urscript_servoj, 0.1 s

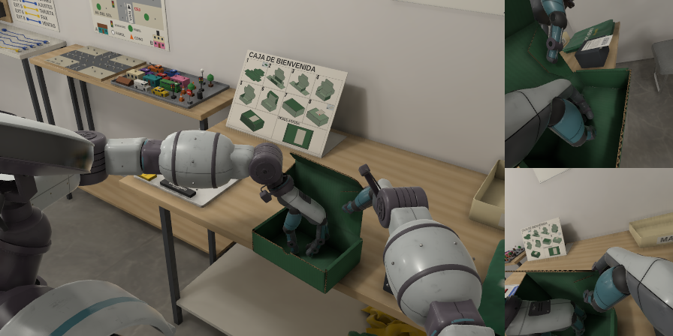R joints 99 53 -66 97 77 -41 64, 862 -154 158, 4 73 -68, 99 -10 -5, 5, tips 21 50 150, 30 74 153, 6 75 154. L joints 109 27 -85 85 83 -56 5, 797 -65 26, -14 1 -99, -57 81 9, 17, tips 22 -39 153, 30 -76 154, 5 -78 154. Torso joints 366. Base. Camera -97 -578 898, 68 51 -52, 60 -80 -1
servoj([1.7249, 0.9291, -1.1584, 1.6892, 1.3380, -0.7187, 1.1176]) # right
rq_move(245) # right
set_thumb([0.021, 0.050, 0.150]) # right
set_index([0.030, 0.074, 0.153]) # right
set_middle([0.006, 0.075, 0.154]) # right
servoj([1.9082, 0.4674, -1.4869, 1.4885, 1.4407, -0.9783, 0.0792]) # left
rq_move(218) # left
set_thumb([0.022, -0.039, 0.153]) # left
set_index([0.030, -0.076, 0.154]) # left
set_middle([0.005, -0.078, 0.154]) # left
set_torso([0.366])
set_base([0.000, 0.000, 0.0000])

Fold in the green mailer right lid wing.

servoj([1.7256, 0.9334, -1.1544, 1.6850, 1.3529, -0.7210, 1.1037]) # right
rq_move(255) # right
set_thumb([0.022, 0.050, 0.150]) # right
set_index([0.030, 0.075, 0.153]) # right
set_middle([0.006, 0.076, 0.154]) # right
servoj([1.8973, 0.4601, -1.4885, 1.4682, 1.4543, -0.9781, 0.0617]) # left
rq_move(192) # left
set_index([0.029, -0.076, 0.154]) # left
set_middle([0.004, -0.101, 0.161]) # left
set_base([0.000, 0.000, 0.0001])
